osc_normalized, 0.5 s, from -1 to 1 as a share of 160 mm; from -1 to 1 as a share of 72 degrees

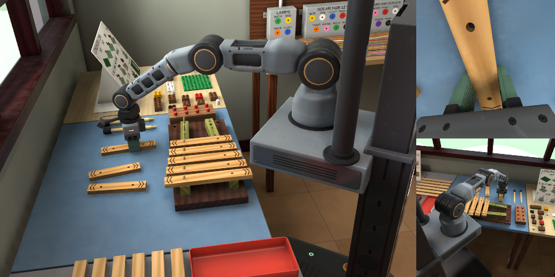R 655 138 15, 0 0 -100, 66 -75 0, 35. Base. Camera -252 1101 805, 45 -73 -52, -86 -50 -5

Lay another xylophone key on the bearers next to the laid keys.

[-0.016, -0.007, 0.221, 0.000, 0.000, -0.007, 1.00, 0.000, 0.000, 0.000]
